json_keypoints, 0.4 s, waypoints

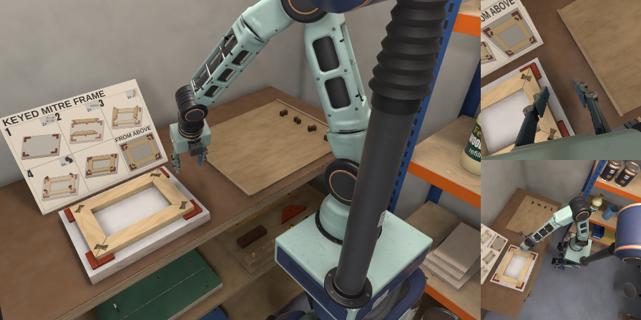R 486 163 108, 41 -9 -91, -22 -98 0, 60. Base. Camera -281 518 732, 65 -46 -60, -60 -80 -4
{"arm": {"points": [436.1, 174.0, 217.1, 494.7, 202.3, 108.5, 476.9, 124.0, 108.3]}, "base": [0.0, 0.0, 0.000]}

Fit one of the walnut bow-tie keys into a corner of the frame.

{"arm": {"points": [471.1, 41.7, 217.9, 535.8, 40.4, 109.1, 485.3, -22.1, 109.5]}, "base": [0.0, 0.1, 0.000]}
